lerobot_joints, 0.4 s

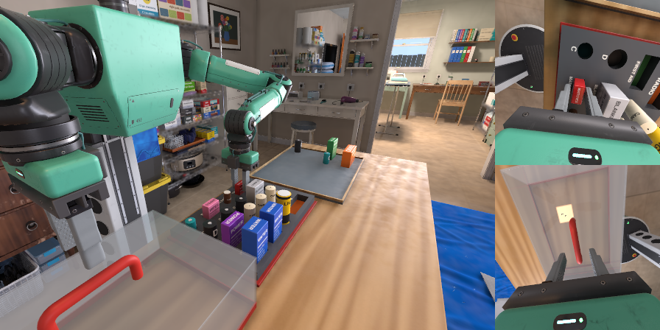R joints 85 97 -87 131 -91 88 -42, 364 -461 409, 0 1 -100, -97 25 0, 46. L joints 73 24 -102 120 68 -82 -6, 388 34 244, -1 1 -100, 97 -26 -1, 28. Torso joints 667. Camera 627 -613 608, -29 88 -39, 95 31 -1
{"right_j1.pos": 85.3, "right_j2.pos": 96.9, "right_j3.pos": -87.1, "right_j4.pos": 130.7, "right_j5.pos": -90.7, "right_j6.pos": 87.9, "right_j7.pos": -41.9, "right_grip.pos": 42, "left_j1.pos": 73.2, "left_j2.pos": 24.5, "left_j3.pos": -102.1, "left_j4.pos": 119.8, "left_j5.pos": 67.7, "left_j6.pos": -81.8, "left_j7.pos": -6.3, "left_grip.pos": 26, "t1.pos": 666.8}

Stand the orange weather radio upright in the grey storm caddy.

{"right_j1.pos": 85.3, "right_j2.pos": 96.8, "right_j3.pos": -87.1, "right_j4.pos": 130.7, "right_j5.pos": -90.7, "right_j6.pos": 87.9, "right_j7.pos": -41.8, "right_grip.pos": 42, "left_j1.pos": 78.9, "left_j2.pos": 28.7, "left_j3.pos": -98.4, "left_j4.pos": 122.4, "left_j5.pos": 74.9, "left_j6.pos": -83.9, "left_j7.pos": -9.6, "left_grip.pos": 26, "t1.pos": 666.9}
